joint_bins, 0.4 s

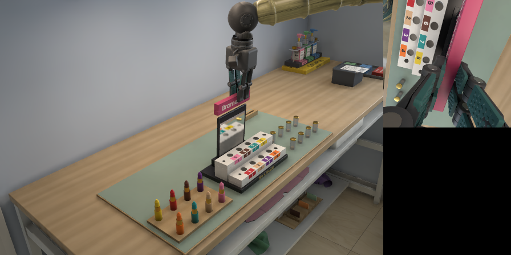R joints 137 38 52 102 -59 -78 -41, 726 -187 1100, 5 0 -100, 100 0 5, 15. Torso joints 554. Base. Camera 82 685 1519, 63 -64 -44, -73 -68 -5

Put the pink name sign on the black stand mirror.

125 128 125 132 125 134 130 0 128 128 128 128
